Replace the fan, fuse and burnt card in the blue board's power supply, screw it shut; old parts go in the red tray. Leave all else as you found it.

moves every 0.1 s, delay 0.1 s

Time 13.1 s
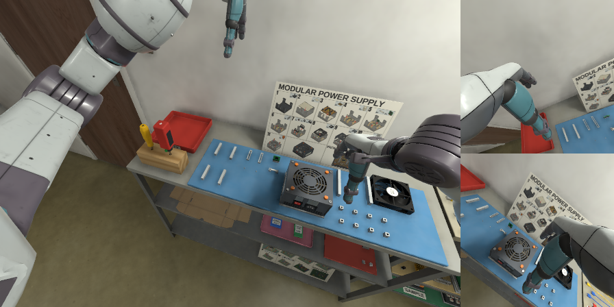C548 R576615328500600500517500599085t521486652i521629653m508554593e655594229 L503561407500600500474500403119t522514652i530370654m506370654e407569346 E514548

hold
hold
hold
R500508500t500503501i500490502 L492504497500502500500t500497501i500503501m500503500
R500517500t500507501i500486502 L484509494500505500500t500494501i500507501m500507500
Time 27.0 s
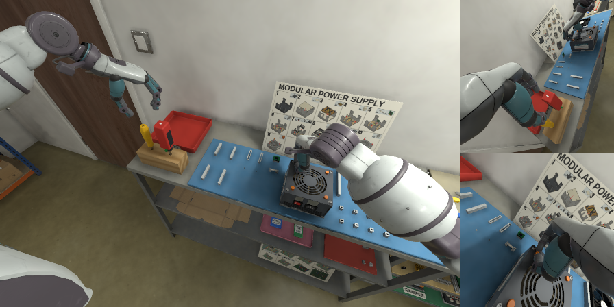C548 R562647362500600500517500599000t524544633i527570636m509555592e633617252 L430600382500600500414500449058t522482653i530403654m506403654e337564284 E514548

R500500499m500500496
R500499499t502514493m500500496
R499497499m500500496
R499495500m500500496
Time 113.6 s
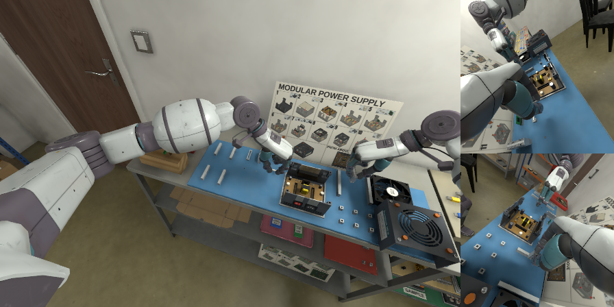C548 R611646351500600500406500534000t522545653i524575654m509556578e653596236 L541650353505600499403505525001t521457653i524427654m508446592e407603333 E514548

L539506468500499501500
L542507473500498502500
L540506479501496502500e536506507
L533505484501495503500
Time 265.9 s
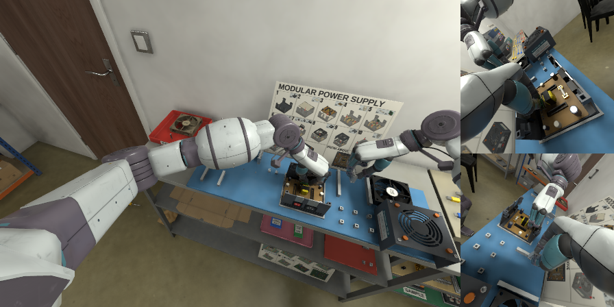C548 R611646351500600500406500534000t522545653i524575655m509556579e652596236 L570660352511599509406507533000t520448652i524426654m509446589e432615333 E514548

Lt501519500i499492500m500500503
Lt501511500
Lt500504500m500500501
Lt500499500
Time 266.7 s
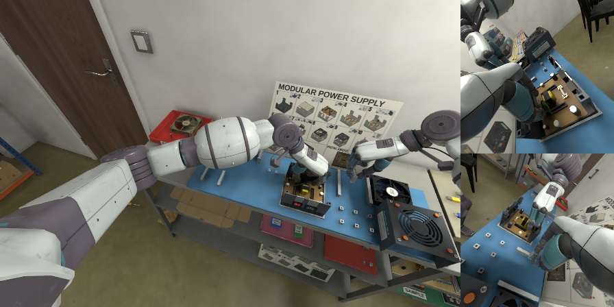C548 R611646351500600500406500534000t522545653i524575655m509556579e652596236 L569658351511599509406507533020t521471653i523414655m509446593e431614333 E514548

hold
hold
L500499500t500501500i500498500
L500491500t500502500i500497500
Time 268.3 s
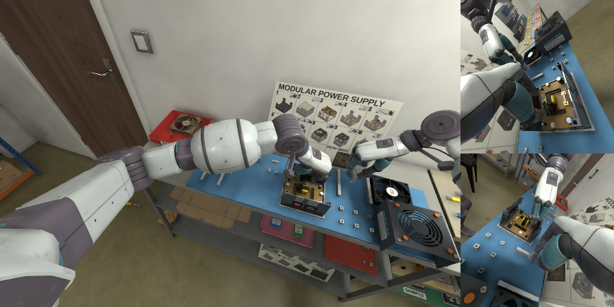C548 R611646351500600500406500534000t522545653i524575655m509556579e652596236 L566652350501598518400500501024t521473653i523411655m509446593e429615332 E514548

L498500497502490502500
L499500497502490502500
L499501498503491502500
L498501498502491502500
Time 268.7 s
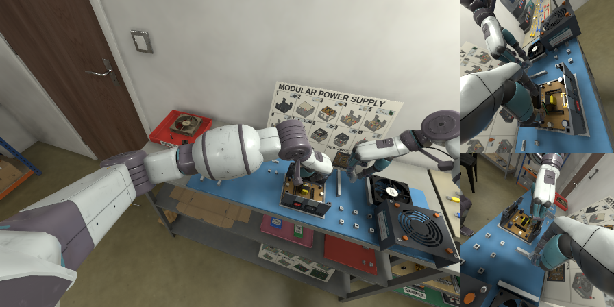C548 R611646351500600500406500534000t522545653i524575655m509556579e652596236 L566653349496598520401498487024t521473653i523411655m509446593e431618330 E514548

L498500498502491502500
L499500497502491502500
L499500498502492501500
hold
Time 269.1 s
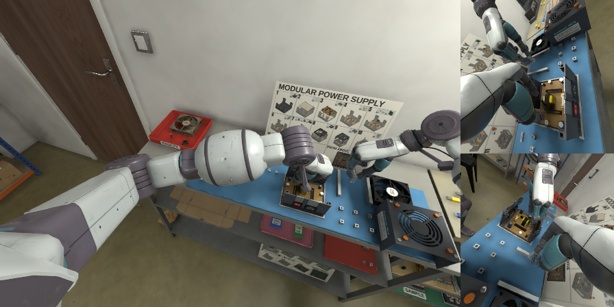C548 R611646351500600500406500534000t522545653i524575655m509556579e653596236 L565652348491597522403497474024t521473653i523411655m509446593e433620329 E514548

L500500499
hold
hold
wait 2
L500507501500501502500
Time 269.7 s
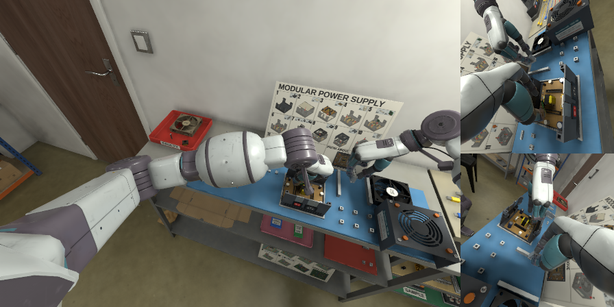C548 R611646351500600500406500534000t522545653i524575655m509556579e652596236 L565652348491597522404497474024t521473653i523411655m509446593e433620329 E514548

L500514502499502504500
L500516503
L500513504500501502500
L499511503
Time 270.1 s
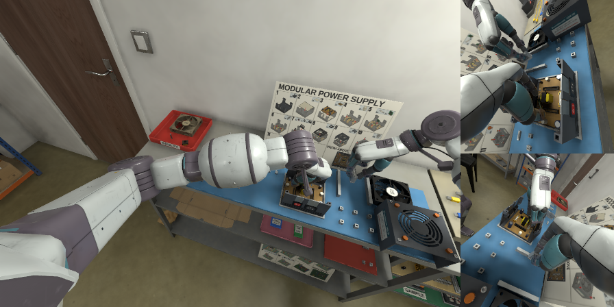C548 R611646351500600500406500534000t522545653i524575655m509556579e652596236 L565658349487597521403493476024t521473653i523411655m509446593e434621328 E514548

L499509502
L499506501e498499500
hold
hold
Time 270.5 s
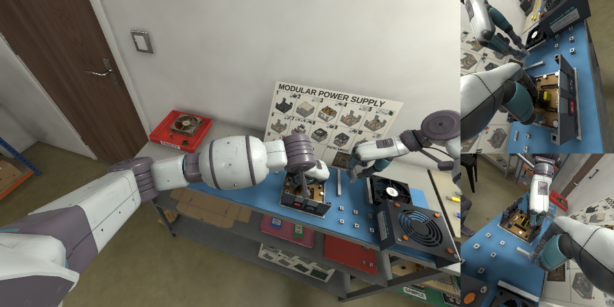C548 R611646351500600500406500534000t522545653i524575655m509556579e653596236 L565660349487597522403493476024t521473653i523412655m509446593e434621328 E514548

Lt500498500i499501500
Lt500495500i499499500
Lt500492500
Lt500498500i500501500
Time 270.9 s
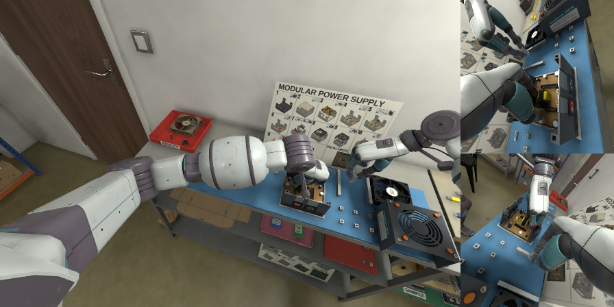C548 R611646351500600500406500534000t522545653i524575655m509556579e652596236 L564661349487597522403492476020t521469653i522411655m509446593e434621328 E514548

Lt500499500i500505500m500500498
Lt501499499i501505499m500501496
hold
Lt500498499m500500496
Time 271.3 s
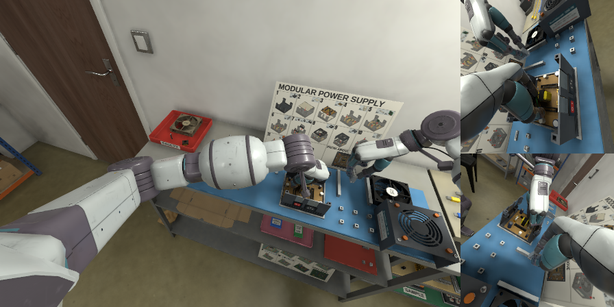C548 R611646351500600500406500534000t522545653i524575655m509556579e652596236 L564661349487597522403493476018t522469653i522413654m509447590e434621328 E514548

Lt500498500m500500496
Lm500500496
Lm500500497
Lm500499498
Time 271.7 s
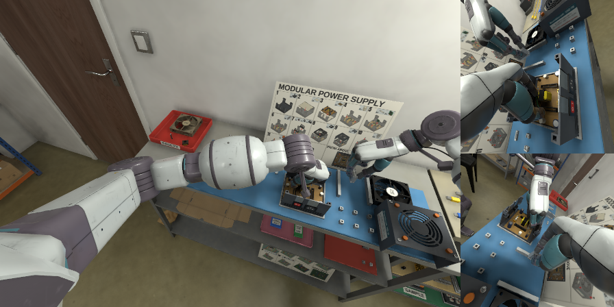C548 R611646351500600500406500534000t522545653i524575655m509556579e652596236 L564661349487597522403493476018t522469653i522413654m509447585e434621328 E514548

Lm500499498
hold
hold
hold
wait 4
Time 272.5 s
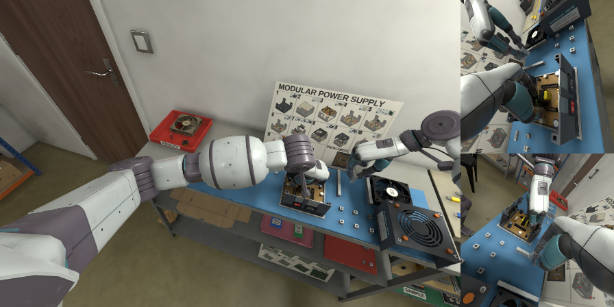C548 R611646351500600500406500534000t522545653i524575655m509556579e653596236 L565661349487597522403493476018t522469653i523414654m509446583e434621328 E514548

Lt500498500i500503500
Lt500499500i500501501
Lt500498500m500500501
Lt500497500i500502500
Lt500496499i500503499m500500502
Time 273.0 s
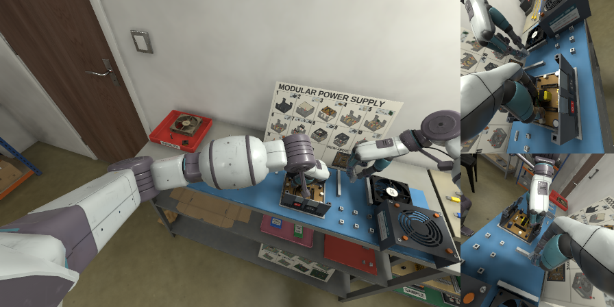C548 R611646351500600500406500534000t522545653i524575655m509556579e653596236 L565660349487597522403493476017t522468653i523415654m509446585e434621329 E514548

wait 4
Lt500498500i500501500
Lt500501500i500501500
Li500499500
Lt500501500
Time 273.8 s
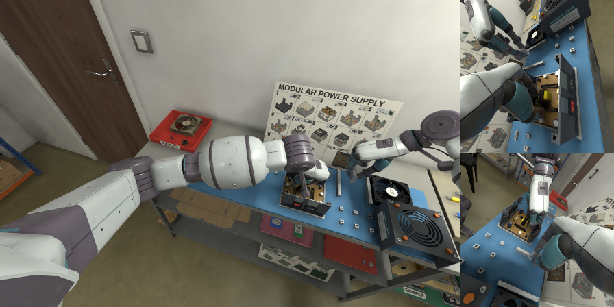C548 R611646351500600500406500534000t522545653i524575655m509556579e652596236 L564661349487597522403493476018t521469653i523415654m509446585e434621329 E514548

Lt500501500i500498500
Lt500501500
Lt500501500i499497500
hold
L500501500500501500500i499497500
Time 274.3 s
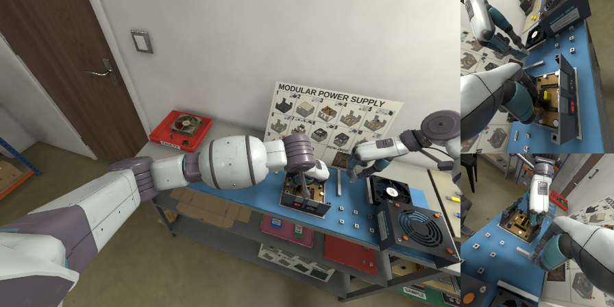C548 R611646351500600500406500534000t522545653i524575655m509556579e653596236 L564661349487597522403493476021t521471653i522413654m509446585e434621329 E514548

hold
L500501499500502501500i500499500
L500500499500503501500t500502500m500500503
Lt500497500i500502500m500500508
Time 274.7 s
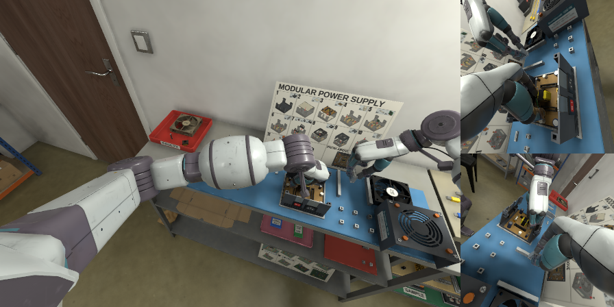C548 R611646351500600500406500534000t522545653i524575655m509556579e652596236 L564661349487597522403492478022t521471653i522411654m509446586e434620329 E514548

L500501499499501500500t500496500i500498500
hold
Lt500501500i500501500
Lt501498500i501506500m500500498
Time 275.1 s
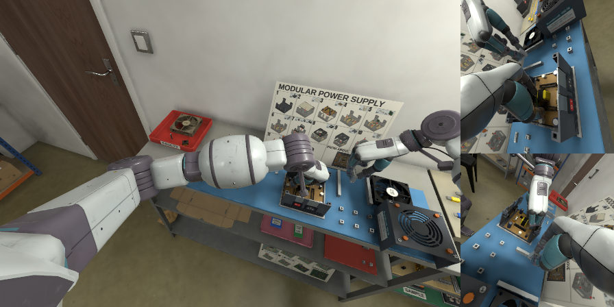C548 R611646351500600500406500534000t522545653i524575655m509556579e653596236 L564661349487597522403492479021t521469653i522409654m509446593e433620329 E514548

Li501506500m500501496
Lt500497499
L500500500m500500496
Lm500500496
Lm500500496
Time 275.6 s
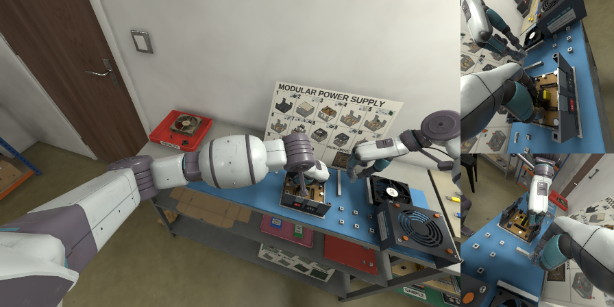C548 R611646351500600500406500534000t522545653i524575655m509556579e652596236 L564661349487597522403492479019t521469653i522411655m509446588e433620329 E514548

Lm500500497
Lm500499497
hold
Lt500497500
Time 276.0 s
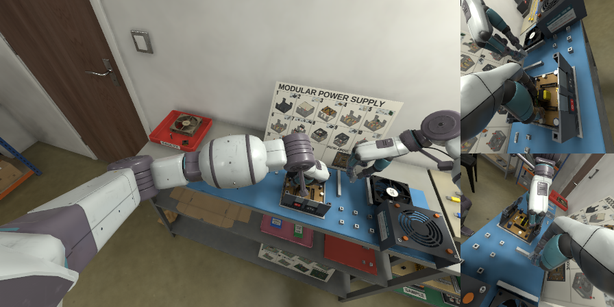C548 R611646351500600500406500534000t522545653i524575655m509556579e652596236 L564661349487597522403492479019t521468652i522411655m509445583e433620329 E514548

Li500504499
hold
Lt500496499
Lt500496500
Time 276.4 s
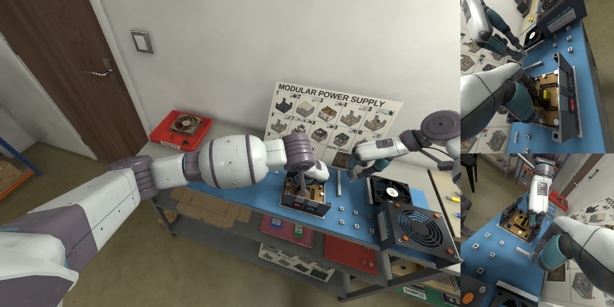C548 R611646351500600500406500534000t522545653i524575655m509556579e652596236 L564661349487597522403492479019t521468653i522412654m509445583e433620329 E514548

hold
hold
hold
hold
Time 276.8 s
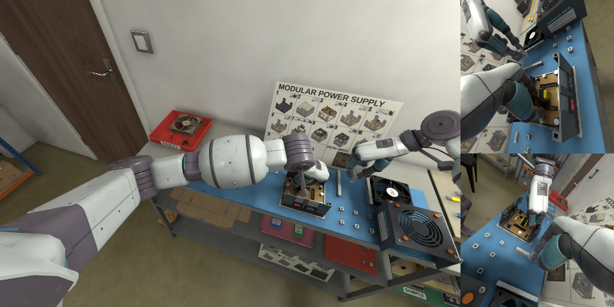C548 R611646351500600500406500534000t522545653i524575655m509556579e653596236 L564661349487597522403492479019t521468653i522412654m509445583e434620329 E514548

Lt500497499
hold
hold
Lt500496499i500504499
hold
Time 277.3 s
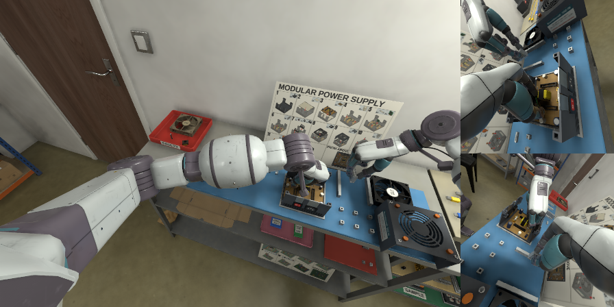C548 R611646351500600500406500534000t522545653i524575655m509556579e653596236 L564661349487597522403492479019t521468653i522412654m509445583e434620329 E514548

hold
hold
hold
hold
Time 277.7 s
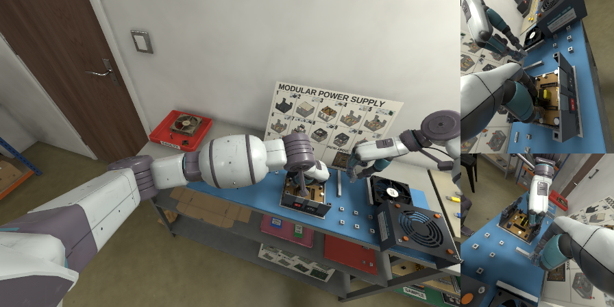C548 R611646351500600500406500534000t522545653i524575655m509556579e653596236 L564661349487597522403492479018t521467653i522412654m509445583e434620329 E514548

hold
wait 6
Li500504500
hold
hold
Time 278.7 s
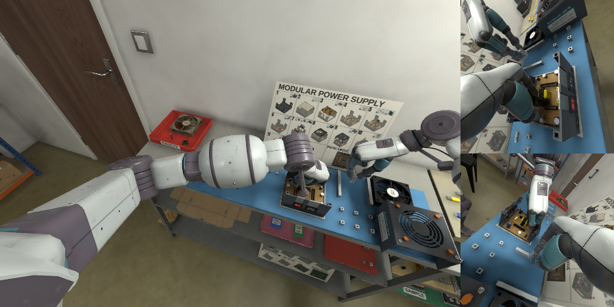C548 R611646351500600500406500534000t522545653i524575655m509556579e653596236 L564661349487597522403492479017t521467653i522413655m509445583e434620329 E514548

hold
hold
hold
hold
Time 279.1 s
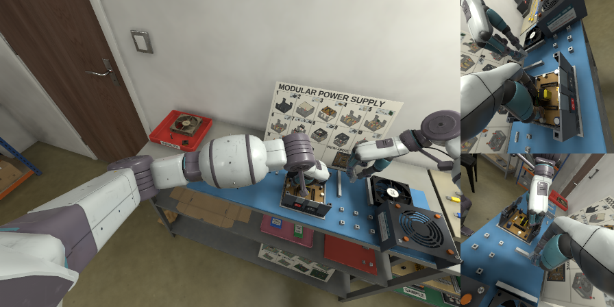C548 R611646351500600500406500534000t522545653i524575655m509556579e653596236 L564661349487597522403492479017t521467653i522413655m509445583e434620329 E514548

hold
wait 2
L500499499t500498500i500502500
L501497499t500501500i500499500
L501496499
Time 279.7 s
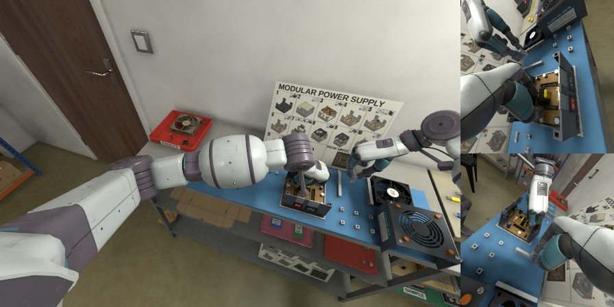C548 R611646351500600500406500534000t522545653i524575655m509556579e653596236 L564661349487597522403492479017t521467653i522413655m509445583e434620329 E514548

L501494499i500499500
L500491498t500501500i500499500
L500488497t500505500i500497500m500500504
L500487497m500501507
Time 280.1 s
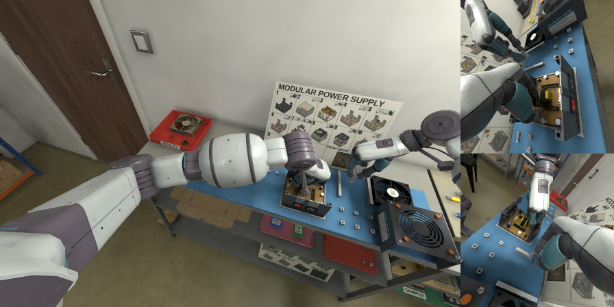C548 R611646351500600500406500534000t522545653i524575655m509556579e652596236 L565658348487597522402492479019t521468653i522412655m509445583e434619330 E514548

L501488497t500505501m500500507
L501492498m500500505
Lm500500503
hold
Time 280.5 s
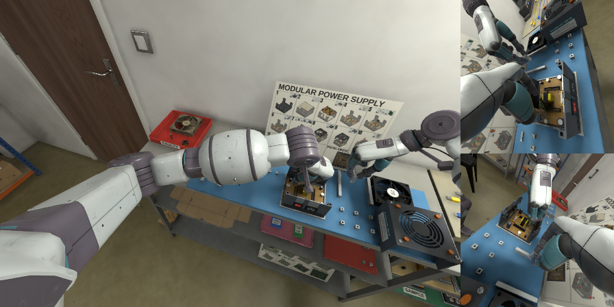C548 R611646351500600500406500534000t522545653i524575655m509556579e652596236 L565654347487597522403492479026t521474654i522409655m509446591e435618331 E514548

hold
L500505500500500499500m500500501
L501510500
L501513500500500499500
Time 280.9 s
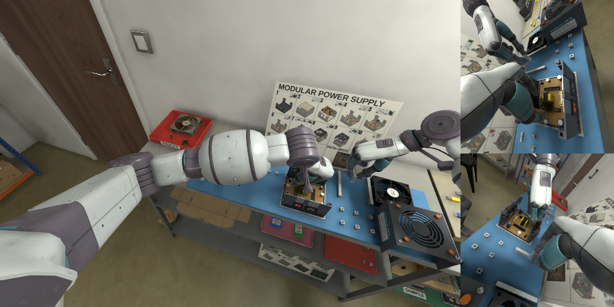C548 R611646351500600500406500534000t522545653i524575655m509556579e652596236 L565656347488597522402492479026t521474654i522409655m509446593e434619330 E514548

L501510501
L500510502
L499509502
hold
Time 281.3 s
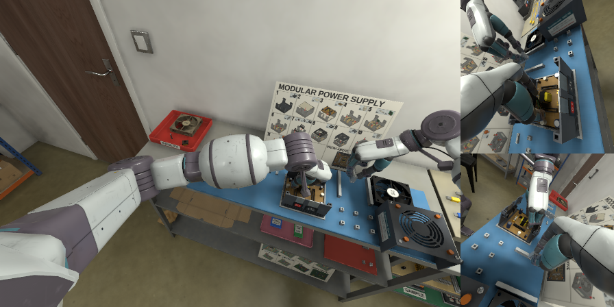C548 R611646351500600500406500534000t522545653i524575655m509556579e652596236 L565659348488597522402493479026t521474654i522409655m509446593e434620329 E514548

hold
L500500500
Lt500495500i500504500
Lt500491500i500507500
Lt500494499i501510500
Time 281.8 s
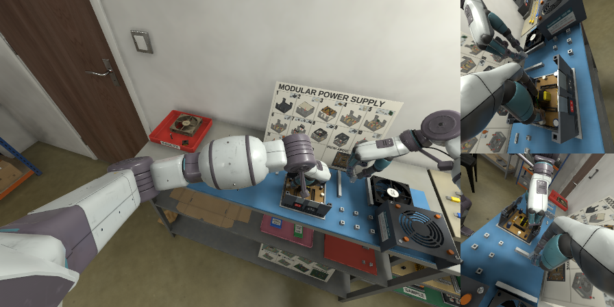C548 R611646351500600500406500534000t522545653i524575655m509556579e652596236 L565660348488597522402493479022t521472654i522411655m509446593e433621328 E514548

Lt500494499i500505500
Lt500497499i500501499
Lt501494499i501503499m500500497
Li501504499m500501496
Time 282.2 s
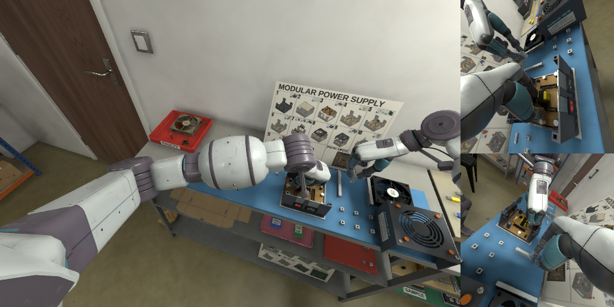C548 R611646351500600500406500534000t522545653i524575655m509556579e652596236 L565660348488597522402493479017t521468653i523415655m509446593e433621328 E514548

Lm500501496
Lm500500496
Lm500500496
hold
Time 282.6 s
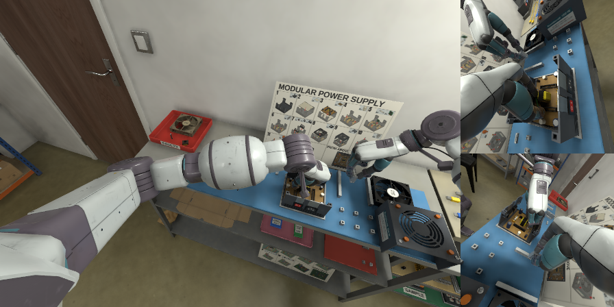C548 R611646351500600500406500534000t522545653i524575655m509556579e653596236 L565660348488597522402493479016t521468653i523416655m509446587e433621328 E514548

Lm500499497
hold
Lt500498500i500502500m500500499
Lt500501500i500501500m500501502
Li500499500m500501502
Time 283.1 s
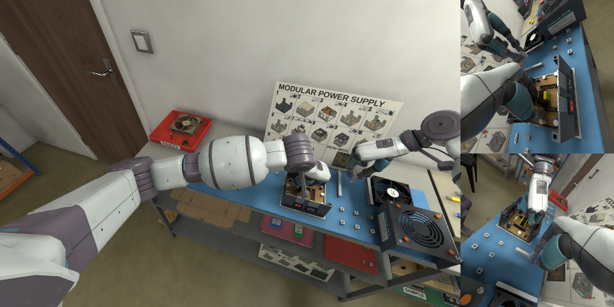C548 R611646351500600500406500534000t522545653i524575655m509556579e653596236 L565660348488597522402493479017t521468653i523415655m509446584e434621328 E514548

hold
Lt500501500i500498500
hold
Lt500501500
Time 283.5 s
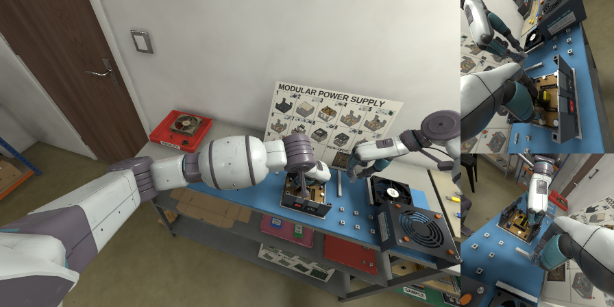C548 R611646351500600500406500534000t522545653i524575655m509556579e652596236 L565660348488597522402493479019t521470653i523414655m509447586e433621328 E514548

hold
Lt500501500m500500503
L500500500500499499500m500499505
Li499500500m500499505
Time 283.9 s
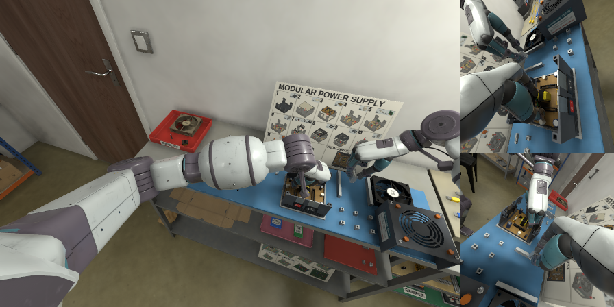C548 R611646351500600500406500534000t522545653i524575655m509556579e652596236 L565660348488597522402493479020t521471653i523413655m509447587e433621328 E514548

L500500500501498499500m499499504
hold
Lt500496500i500504500m500500502
L500500501t501494500i501506500m500500501
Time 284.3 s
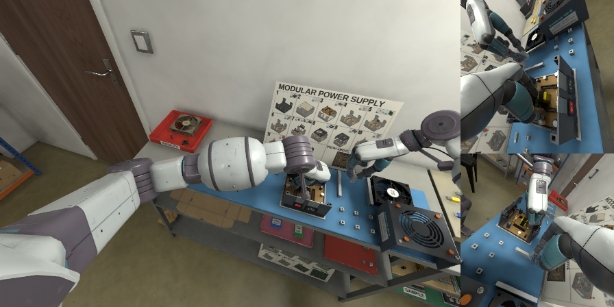C548 R611646351500600500406500534000t522545653i524575655m509556579e652596236 L565660348489597522403494477021t521471653i522413655m508446592e433622328 E514548

Lt500494500i501506500
Lt500497499i500503499m500500499
Lt500497499m500500497
Lm500501496
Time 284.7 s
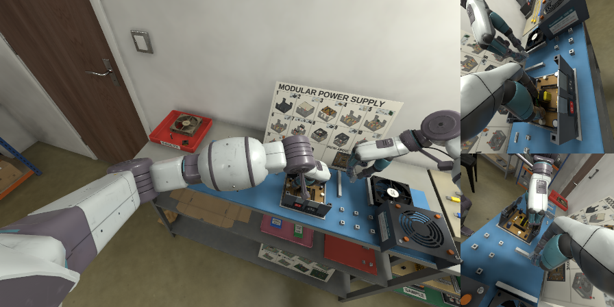C548 R611646351500600500406500534000t522545653i524575655m509556579e653596236 L565660348489597522403494477017t521469654i523416655m509446592e433621328 E514548

L500500500t500496499m500500496
Lm500500497
hold
Lm500500498
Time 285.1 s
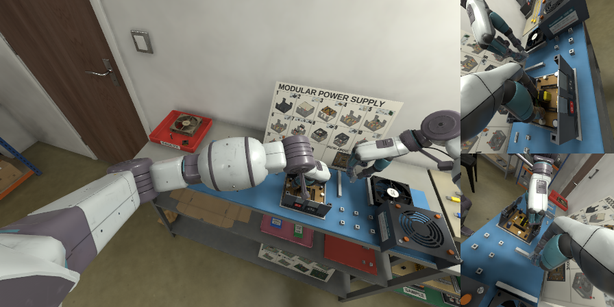C548 R611646351500600500406500534000t522545653i524575655m509556579e653596236 L565660348489597522403494477017t521469653i523416655m509446586e433621328 E514548

hold
L500498500
L500495500
L500490500
L500484500
L500481500500499500500
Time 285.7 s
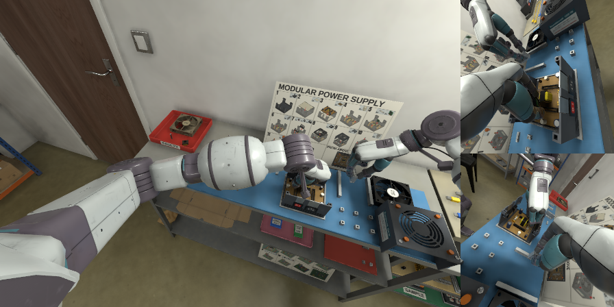C548 R611646351500600500406500534000t522545653i524575655m509556579e652596236 L565658348489597522403494477017t521468653i523416655m509446586e433621328 E514548

L500484499500497500500
L501490498500493501500e507497504
L501496498501490502500
L502499498502489502500
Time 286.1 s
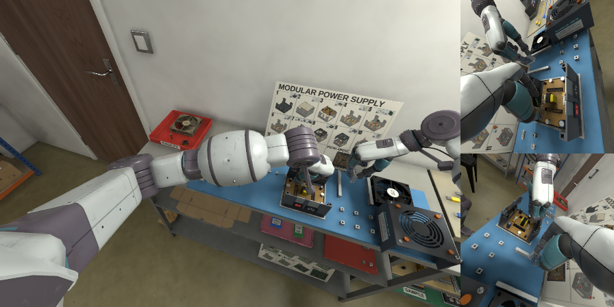C548 R611646351500600500406500534000t522545653i524575655m509556579e653596236 L565652348487597522405494471017t521468653i523416655m509446586e436619330 E514548

L501500498502488502500
L501499498502488502500
L501500498502488502500
L501500497502488502500
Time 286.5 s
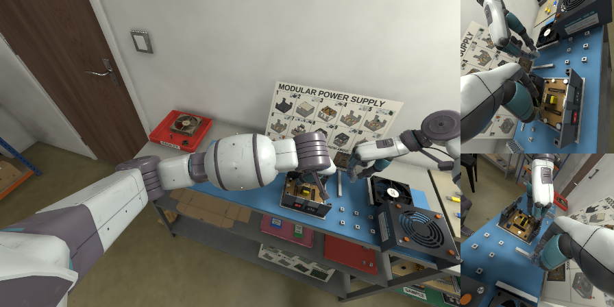C548 R611646351500600500406500534000t522545653i524575655m509556579e652596236 L565651347481596521411493455017t521468653i523416655m509446586e441621329 E514548

L501500498502488502500
L501500498502488502500
L501501498502488502500
L501501498502488502500
